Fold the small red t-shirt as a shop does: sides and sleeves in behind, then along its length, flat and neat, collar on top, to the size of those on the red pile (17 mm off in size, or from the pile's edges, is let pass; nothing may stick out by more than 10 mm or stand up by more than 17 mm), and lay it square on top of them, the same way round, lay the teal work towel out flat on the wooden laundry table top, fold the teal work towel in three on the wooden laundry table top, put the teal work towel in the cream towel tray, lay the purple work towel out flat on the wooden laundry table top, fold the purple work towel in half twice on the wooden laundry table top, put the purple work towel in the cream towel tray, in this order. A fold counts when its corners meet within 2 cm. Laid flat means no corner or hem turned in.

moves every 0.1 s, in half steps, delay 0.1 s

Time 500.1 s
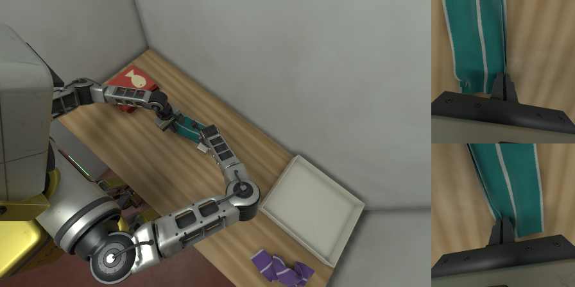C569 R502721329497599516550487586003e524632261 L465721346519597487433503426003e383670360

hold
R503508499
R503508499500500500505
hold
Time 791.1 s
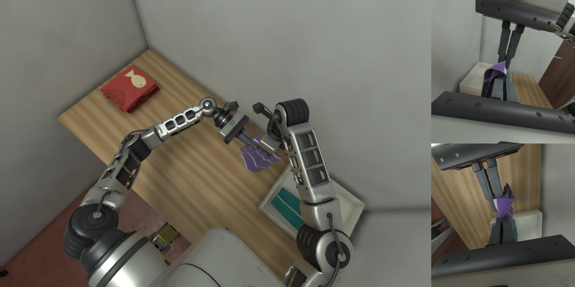C569 R550652302505600495563501578004e562612236 L545656305578506437437500422004e440667305

hold
hold
R500500500500500500500
hold
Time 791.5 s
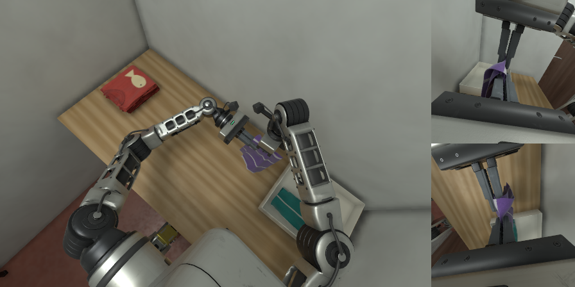C569 R550653302505600495563501578004e562612236 L545656305577506437437500422004e440667305

hold
hold
R502500501501500498510
R502500501501500498505
R502500501500500500497
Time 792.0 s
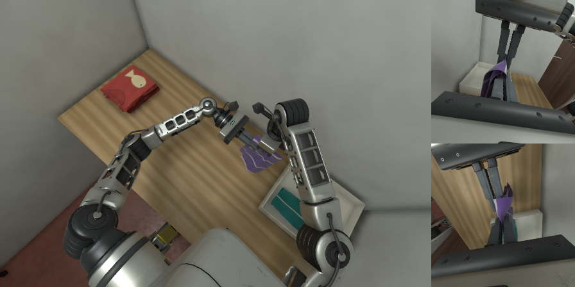C569 R550653302505600495563501578014e561612236 L544656305577507437437500423003e440667305

R500500500500500500505
hold
hold
hold
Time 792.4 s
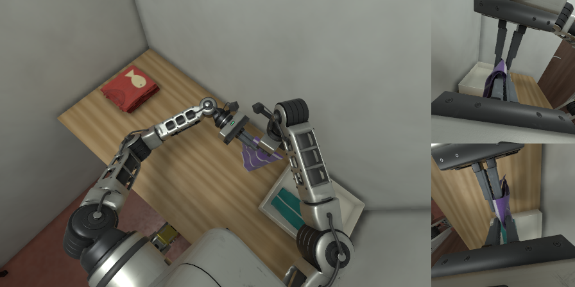C569 R550653302505600495563501578012e561612236 L544656304577506436436500423003e440667305

hold
hold
hold
hold
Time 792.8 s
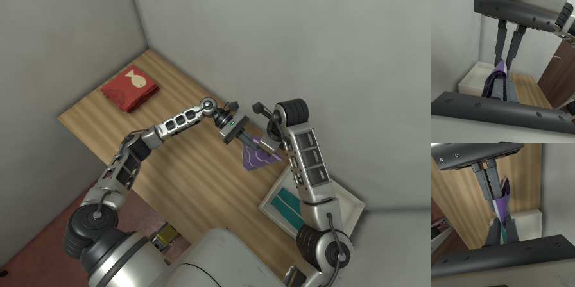C569 R550653302505600495563501578012e562612236 L544656304577506436436500423003e440667305

hold
hold
hold
hold
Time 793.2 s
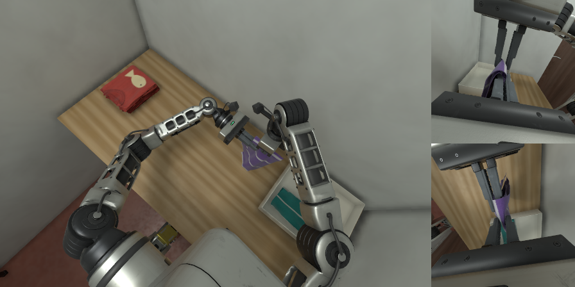C569 R550653302505600495563501578012e562612236 L544656304577506436436500423003e440667305

hold
hold
hold
hold
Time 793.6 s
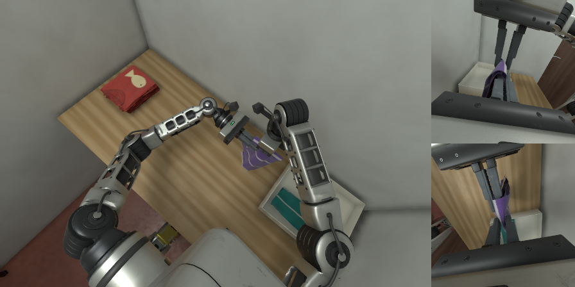C569 R550653302505600495563501578012e562612236 L544656304577506436436500423003e440667305

hold
hold
hold
hold
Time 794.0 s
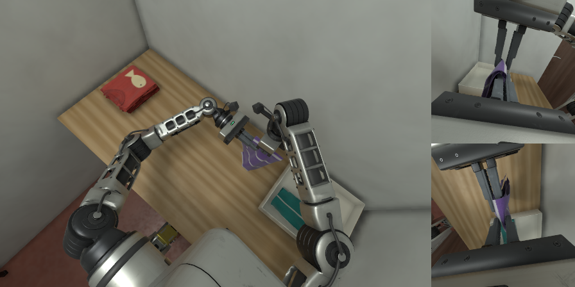C569 R550653302505600495563501578012e562612236 L544656304577506436436500423003e440667305

hold
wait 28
R500500500500500500506
hold
hold
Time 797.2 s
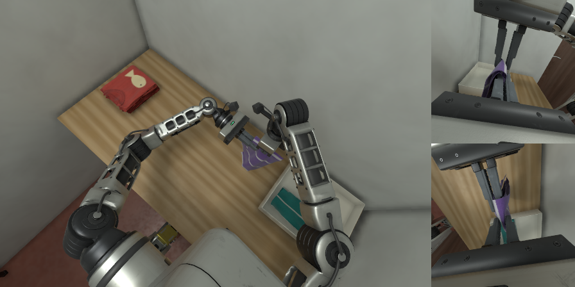C569 R550653302505600495563501578012e562612236 L544656304577506436436500423003e440667305

hold
R502500501500502500508
R502498501
R502496501503500499508
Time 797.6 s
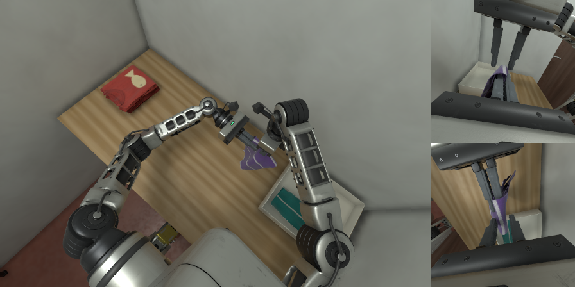C569 R550653302505600495563501577026e561612236 L544656304577506436436500423003e440667305

R502494501
R502494501500500500506
R499492502
R499492502
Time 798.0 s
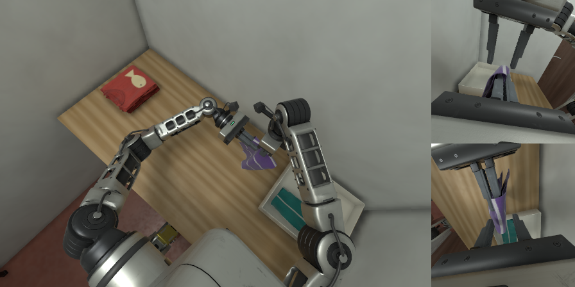C569 R550652302505600496563500577041e562612236 L544656304577506436436500423003e440667305

R500494500
R501496498
hold
R500498500
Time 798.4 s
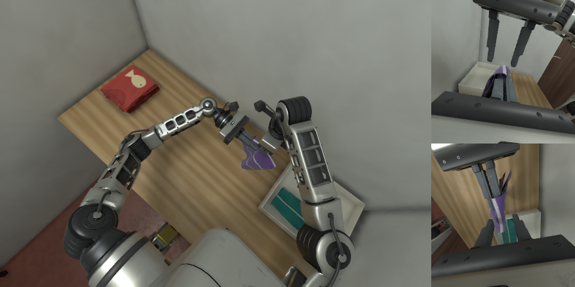C569 R550650303505600495563500577040e561611236 L544656304577506436436500423003e440667305

hold
hold
hold
hold
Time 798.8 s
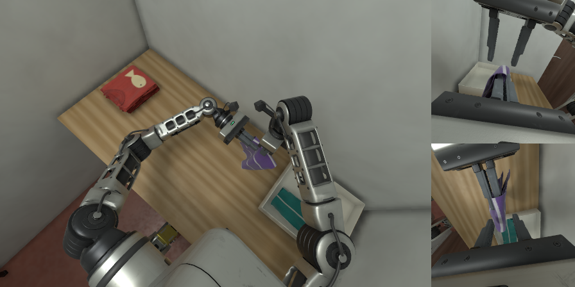C569 R550650303505600495563500577040e561611236 L544656304577506436436500423003e440667305

hold
hold
hold
hold
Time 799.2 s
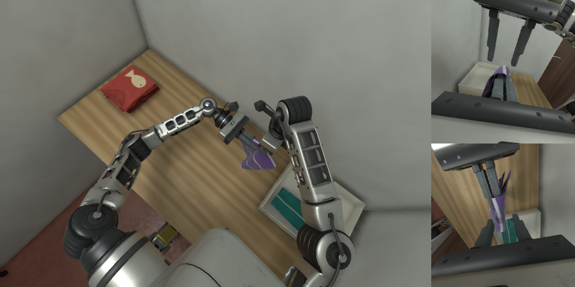C569 R550650303505600495563500577040e561611236 L544656304577506436436500423003e440667305

hold
hold
hold
hold
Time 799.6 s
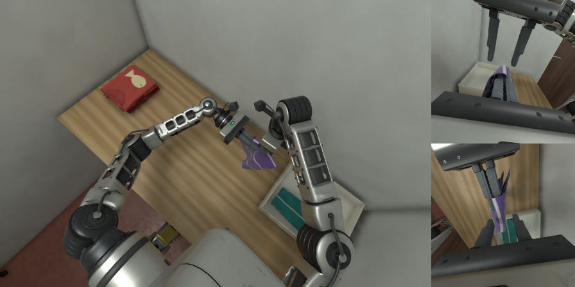C569 R550650303505600495563500577040e561611236 L544656304577506436436500423003e440667305

hold
hold
hold
hold
R499500497504502502500 L500500500502500501500
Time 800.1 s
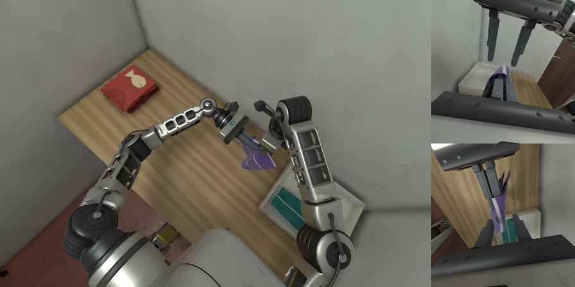C569 R550650303505600495563500577040e561611236 L544656304577506436436500423003e440667305

R499500497506502505500 L498502499504500505500
R501500498509502509500 L498500499505500507500
R501500498509502509500 L499500502505500507500
R502500496510504512500 L499500502507500508500
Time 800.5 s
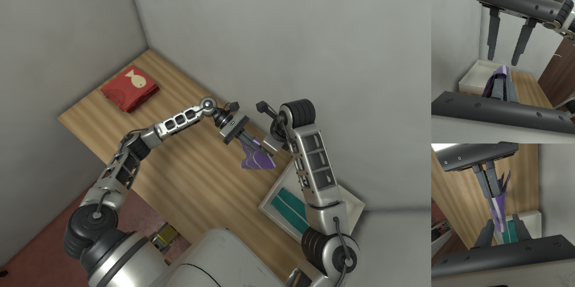C569 R550650302503600498564499577040e564612234 L544656304577509437436500423003e440666305

R502502496511504513500 L499502502507500508500
R501500494513504514500 L499500502507500508500
R500500496513504514503 L499500502509500509500
R502500496512504515500 L497500501509500509500
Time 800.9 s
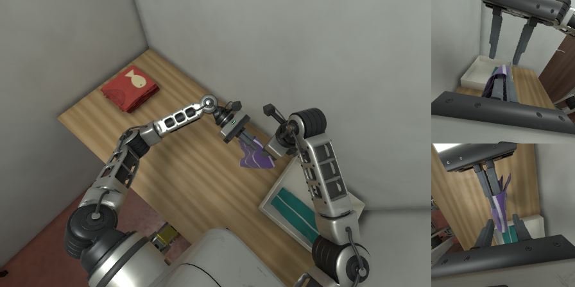C569 R550650301493599508566499575040e571614229 L544656305576518437436500423003e440663307

R502500496512504515500 L497502501508500511500
R500500496513504514500 L499502502508500511500
R500500496511504513500 L499500502509500509500
R500500496510504512500 L498500499507500508500
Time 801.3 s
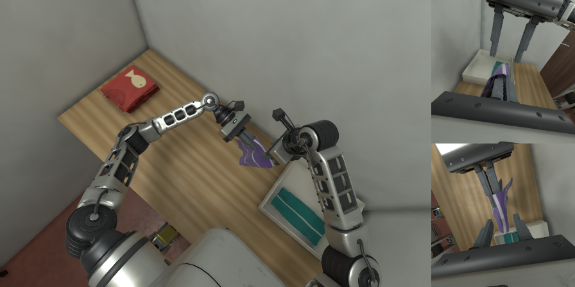C569 R551650300483597518569499573043e578618224 L544657305574528439436500423003e440659309

R502500496510504512500 L500500500505500507500
R501500498508504511500 L500500500504500505500
R501500498505502507500 L500500500504500505500
hold
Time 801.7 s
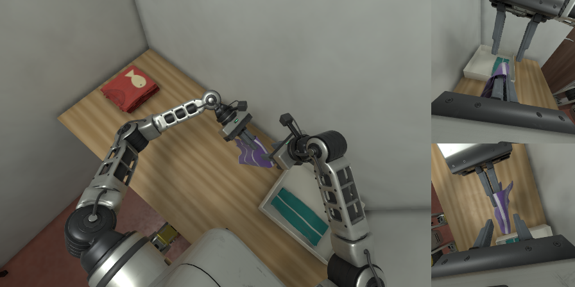C569 R551650300475593525571500570043e582621220 L544657305572534440436500423003e440657310

R500500500502500501500
hold
hold
R499502497503500504503
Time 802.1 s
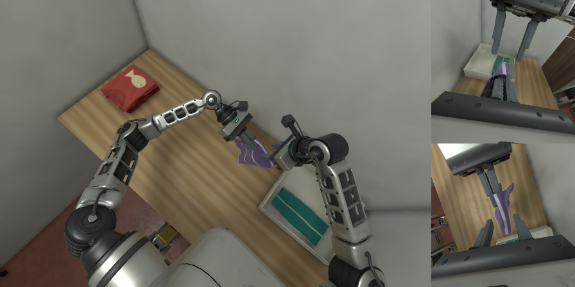C569 R551650300474593527571500570043e583622219 L543657305572536441436500423003e440656311

R499506497506502505507
R499508497509502509500 L500500500
R499510497511502510503
R497512496511500510500
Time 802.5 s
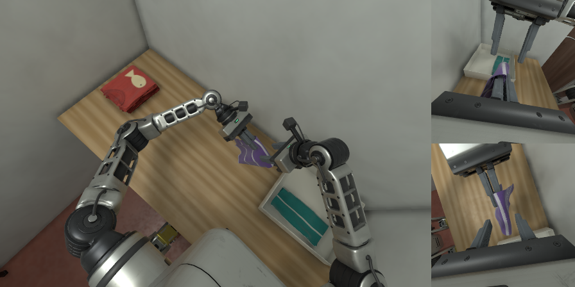C569 R551651299471591530572500570050e585625216 L543657305572536441436500423003e440656311

R499512497509500509500
R499514497506502505500
R498516499503502504500
R496518503
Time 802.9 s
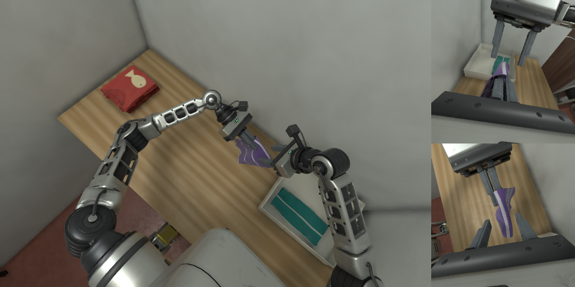C569 R550654299465586537573500569053e587629212 L543657305572536441436500423003e440656311

R495520504
R493520505
R492518507
R491518509
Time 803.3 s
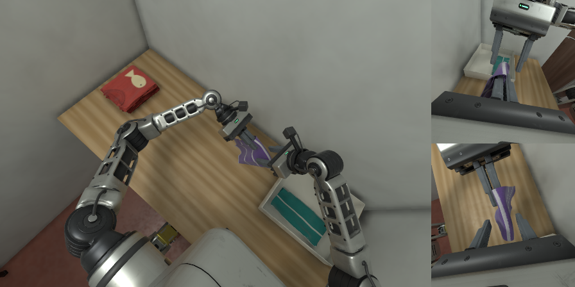C569 R550657299465586537573500569053e587632212 L543657305572536441436500423003e440656311

R490516511
R493514510
R495510509
R498506504
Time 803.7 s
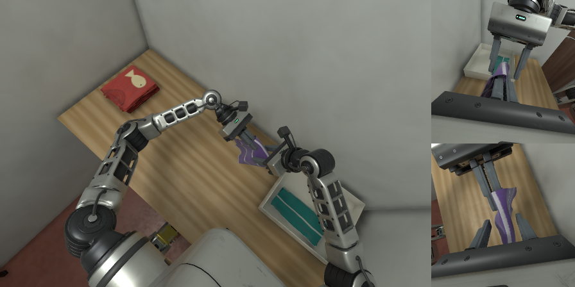C569 R548661301465586537573500569053e586633214 L543657305572536441436500423003e440656311

hold
R498500499500500500494
R500500500
hold
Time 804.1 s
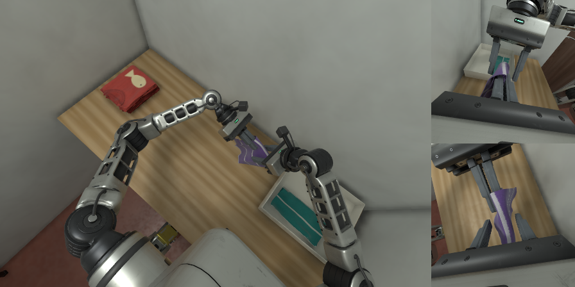C569 R547662302465586537573500569047e585633214 L543657305572536441436500423003e440656311

R500500500500500500494
R500500500
R500500500500500500494
hold
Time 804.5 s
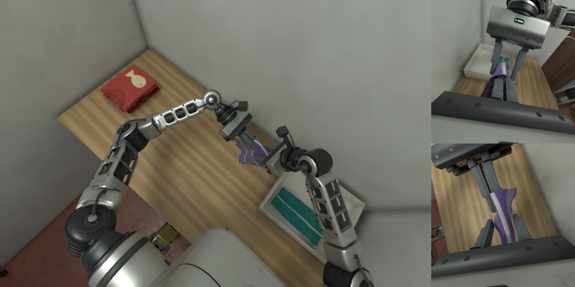C569 R547662302465586537573500569041e585633214 L543657305572536441436500423003e440656311

R501500503500500500495
hold
R500500500
hold
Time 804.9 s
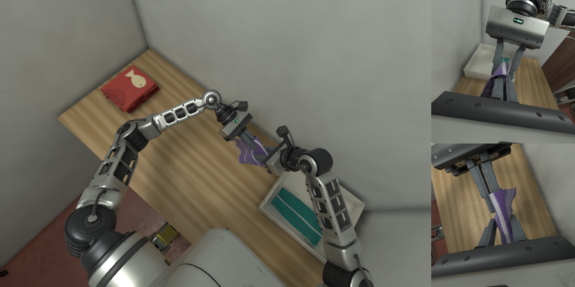C569 R547662302465586537573500569030e585633215 L543657305572536441436500423003e440656311

hold
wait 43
R500500500500500500494
hold
R500500500500500500497
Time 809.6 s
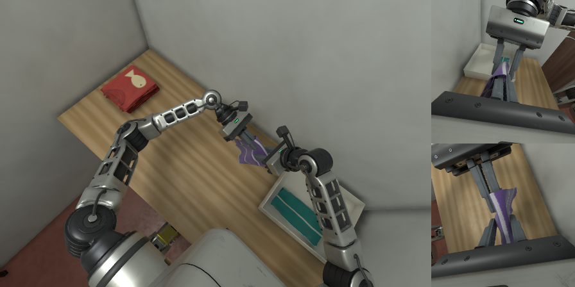C569 R547662302465586537573500569024e585633214 L543657305572536441436500423003e440656311

hold
R500500500500500500495
hold
hold
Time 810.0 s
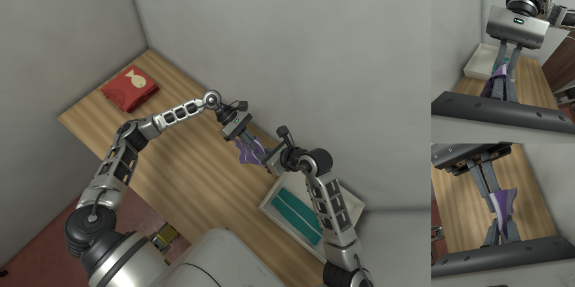C569 R547662302465586537573500569016e585633214 L543657305572536441436500423003e440656311

hold
hold
hold
hold
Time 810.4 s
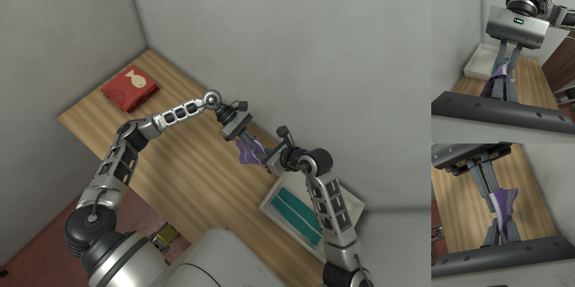C569 R547662302465586537573500569016e585633214 L543657305572536441436500423003e440656311

hold
hold
hold
hold
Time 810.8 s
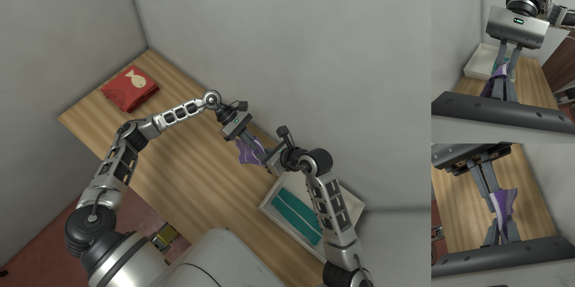C569 R547662302465586537573500569016e585633214 L543657305572536441436500423003e440656311

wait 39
R500500500500500500494
hold
hold
hold
hold
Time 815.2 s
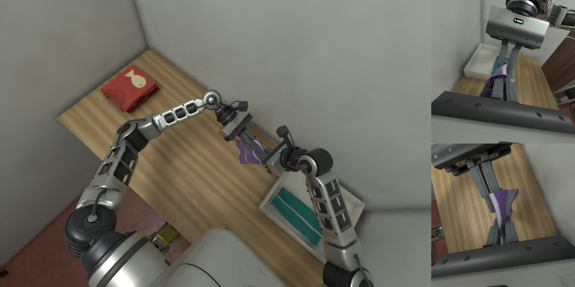C569 R547662302465586537573500569010e585633214 L543657305572536441436500423003e440656311

hold
hold
hold
hold
hold
hold
R502500501
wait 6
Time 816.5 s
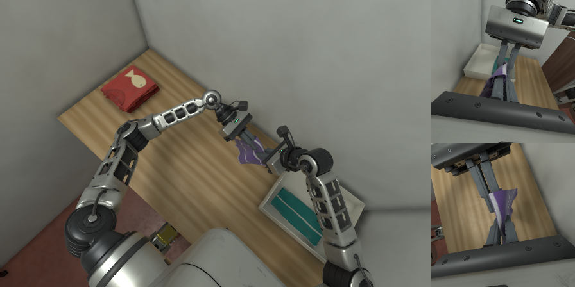C569 R548662302465586537573500569010e585633215 L543657305572536441436500423003e440656311

hold
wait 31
R500500500500500500497
R500500500500500500497
R500500500500500500497
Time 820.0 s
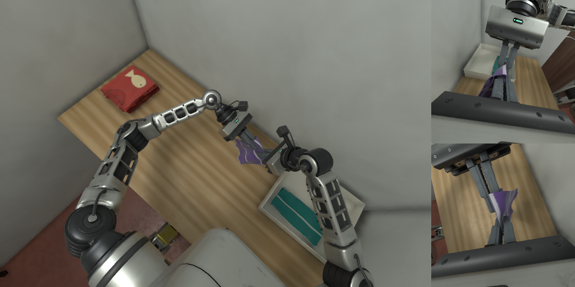C569 R548662302465586537573500569005e585633215 L543657305572536441436500423003e440656311

hold
hold
hold
hold
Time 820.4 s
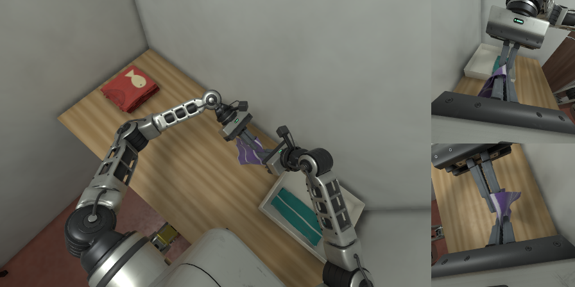C569 R547662302464586537573500569003e585633215 L543657305572536441436500423003e440656311

R501500503500500500504
hold
hold
hold
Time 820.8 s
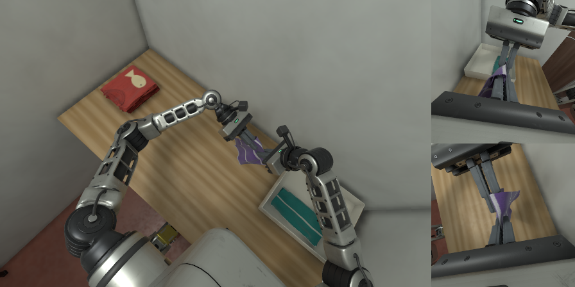C569 R547662302464586537572501569004e585633215 L543657305572536441437500423003e440656311

hold
hold
hold
hold
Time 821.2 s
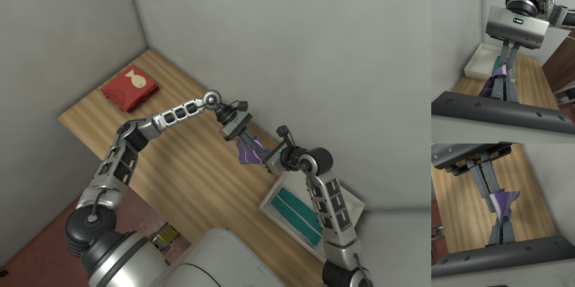C569 R547662302464586537572501569004e585633215 L543657305572536441437500423003e440656311

hold
L499500497500500500510
L497500496499500502515
L494500495
L493502496
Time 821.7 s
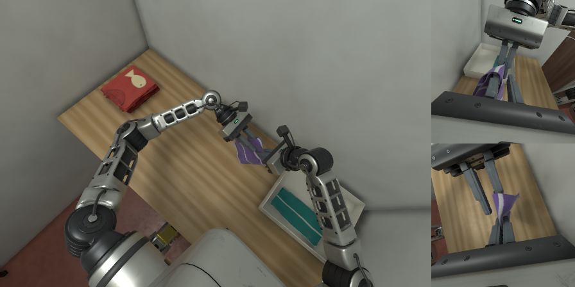C569 R548662302464586537573500569004e585633215 L543657305572536441437500423018e439657311

L494504499
L493504501
L488504505
L485502510500500500503
